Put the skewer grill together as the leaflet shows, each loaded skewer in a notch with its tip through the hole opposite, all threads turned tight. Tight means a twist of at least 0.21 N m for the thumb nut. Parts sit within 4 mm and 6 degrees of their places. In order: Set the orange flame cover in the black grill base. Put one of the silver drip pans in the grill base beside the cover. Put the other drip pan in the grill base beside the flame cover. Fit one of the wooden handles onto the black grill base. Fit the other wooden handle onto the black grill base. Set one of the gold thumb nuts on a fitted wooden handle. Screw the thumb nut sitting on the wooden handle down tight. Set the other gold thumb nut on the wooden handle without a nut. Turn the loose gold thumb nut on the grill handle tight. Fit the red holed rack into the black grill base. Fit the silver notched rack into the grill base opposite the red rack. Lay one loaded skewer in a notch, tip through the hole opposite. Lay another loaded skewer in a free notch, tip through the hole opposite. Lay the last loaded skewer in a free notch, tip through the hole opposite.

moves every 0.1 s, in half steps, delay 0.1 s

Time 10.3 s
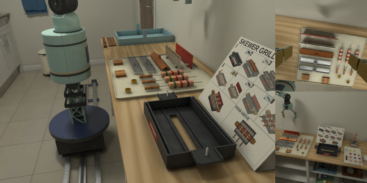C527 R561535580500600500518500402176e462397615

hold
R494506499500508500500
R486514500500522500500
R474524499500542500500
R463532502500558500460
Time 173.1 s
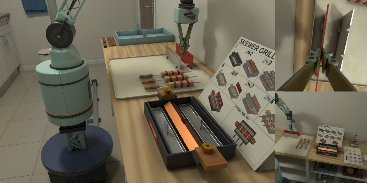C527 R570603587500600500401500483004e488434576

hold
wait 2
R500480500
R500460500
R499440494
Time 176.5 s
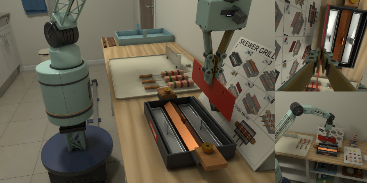C527 R559579418499600507402500482004e479450489

R499542471
R501524492
hold
hold
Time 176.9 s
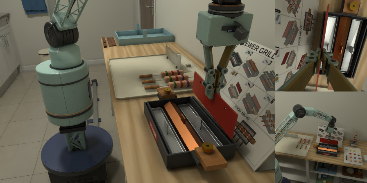C527 R559586412499600504402500482004e481455483

hold
R502510500
R504520501
R502522500
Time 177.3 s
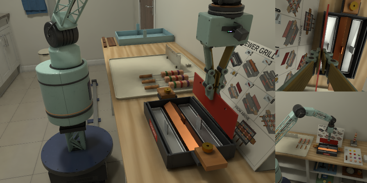C527 R559587413499600504402500482004e481455483

R500516498
R501510496
R501506496
R500504500496500499500
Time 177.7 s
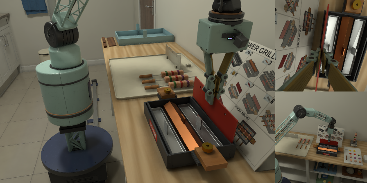C527 R560591412499600504402500482004e482457482

R500504502494498499500
R499504504494500499500
R500506502496500499500
R499512504
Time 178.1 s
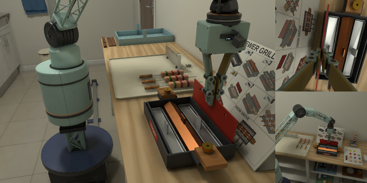C527 R560592413500600501402500482004e482456484

R499520504
R500524502
R500524500
R500514500
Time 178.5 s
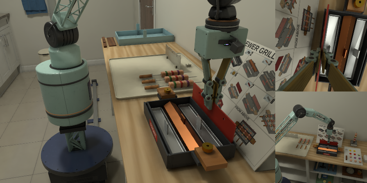C527 R559597413500600500402500482004e483456484

hold
hold
R500500500500500500514
hold
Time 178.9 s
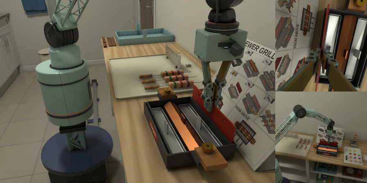C527 R559598413500600500402500482004e483457483

hold
hold
R500496500
R500480500
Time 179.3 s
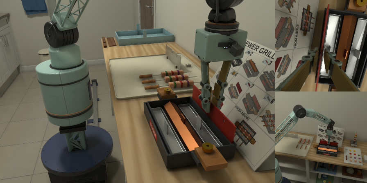C527 R559598413500600500402500482020e483457483

R499460506
R499442526
R499434553500500500520
R497446587
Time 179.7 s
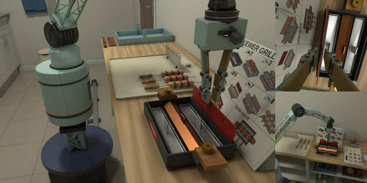C527 R559589417500600500402500482020e481453486

R495466613
R494484625
R494492627
R494500629
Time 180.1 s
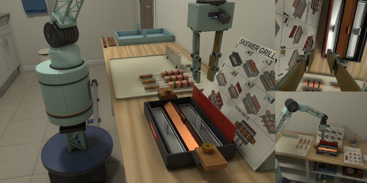C527 R558582440501600498402501482040e476441502

R496502629
R496500629
R496500629
R494500629
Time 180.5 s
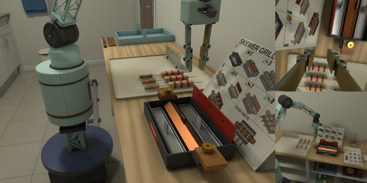C527 R557582468501600498402500482040e473432517

R494500629
R494500629
R496500629
R496502629
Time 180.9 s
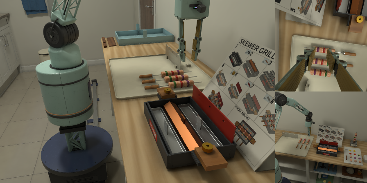C527 R556582496501600498402500482040e469426532

R496500629
R496500629
R496500629506502501500
R494502629
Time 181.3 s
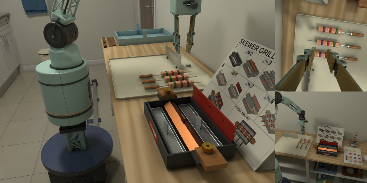C527 R555582523500600498402500482040e466423545

R496502629
R495500631
R495500631
R496502629
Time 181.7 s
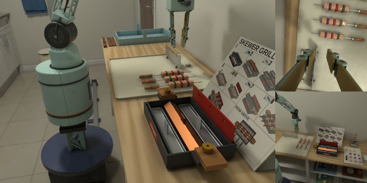C527 R554582551500600498401500483040e464420558

R496504627
R495514619
R496526603
R498538567
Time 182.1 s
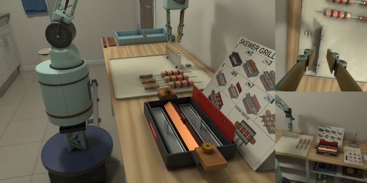C527 R552583577500600498402500483040e464420569

R500536535
R502524511
hold
hold
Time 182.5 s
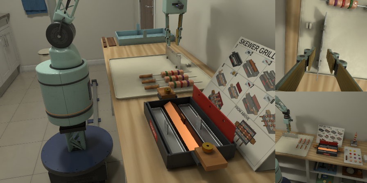C527 R552589584500600499402500483040e468423573

hold
hold
R500516500500500500480
R500532502
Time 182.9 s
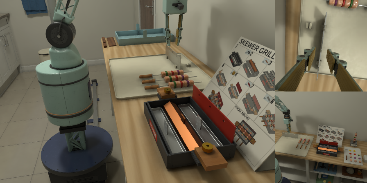C527 R552590583500600500402500483040e468423573

R500540502
R498536502
R500534500
R500536500
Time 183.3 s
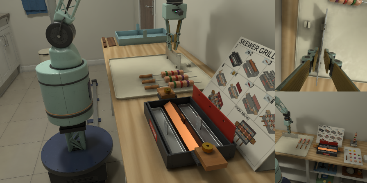C527 R552598584500600500402500483020e473425574

R500532500
R500526500
R500514500
R500504500
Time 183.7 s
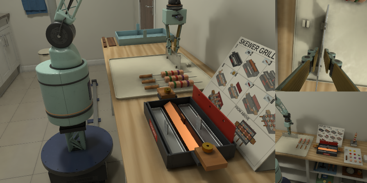C527 R552604584500600500402500483020e478428574

hold
R500500500500500500480
hold
hold
hold
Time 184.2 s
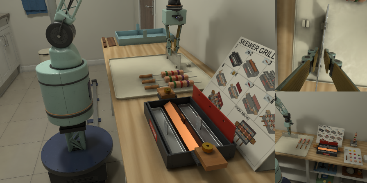C527 R552604584500600500402500483017e478428574

hold
hold
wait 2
R500482500
R500462498
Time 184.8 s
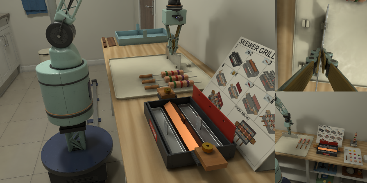C527 R552604584500600500402500483003e478428574

R497446491
R496444479
R489446445
R481454413
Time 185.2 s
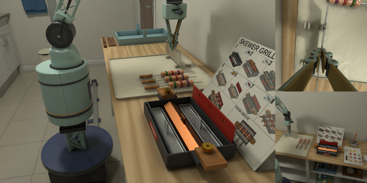C527 R552595582500600500402500483003e471424573

R477460390
R474464384500500500500
R474468382
R474470380
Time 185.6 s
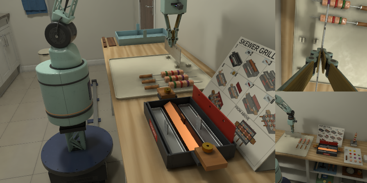C527 R547585560501600503402501482003e462419561

R474472380
R474474380495500503500
R474476380
R472478379
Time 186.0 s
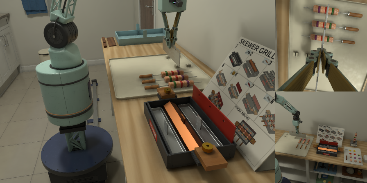C527 R542579535501600503402501482003e455417551

R473482377496500501500
R475484378
R475488378
R473490377
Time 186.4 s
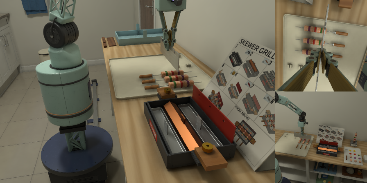C527 R536575509501600504402501482003e451417541

R475492376496500501500
R475494376
R475496376
R473500377
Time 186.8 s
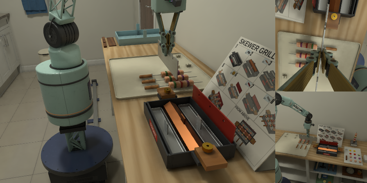C527 R530573483500600505402501482003e450418530

R473502377
R473504375496500501500
R475506374
R475510376498500502500
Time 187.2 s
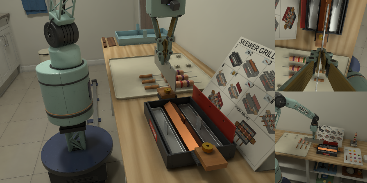C527 R525573457500600505402501482003e451422517

R475512378
R475516378
R475518378
R475522378496500501500
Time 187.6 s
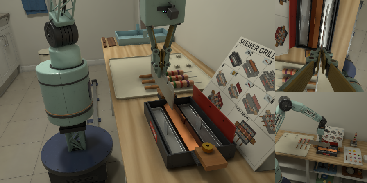C527 R519575431500600506402501482003e452429501

R477534390
R481544409
R490546441
R497538473
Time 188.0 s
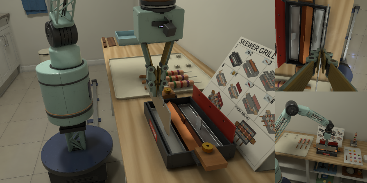C527 R514582408500600507402501482003e454438485

R499524492
hold
hold
hold
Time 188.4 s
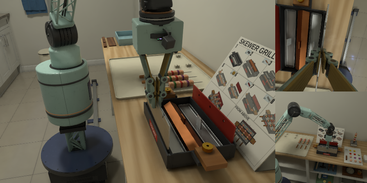C527 R513588404499600504402500482003e455441482

R502510500
R504520503
R502522500
R500516498
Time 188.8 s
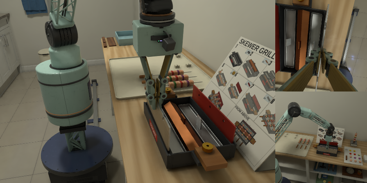C527 R514590404499600504402500482003e456442481

R501510496
R501506496
R500504500498500500500
R500504502494500499500
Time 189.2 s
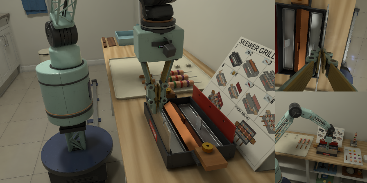C527 R514593404499600504402500482003e457443480

R500504502494500499500
R500506502496500499500
R500514502
R499520504
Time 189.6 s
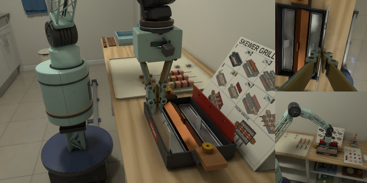C527 R514594404500600500402500482003e456441482

R500524502
R500522502
R500514500
hold
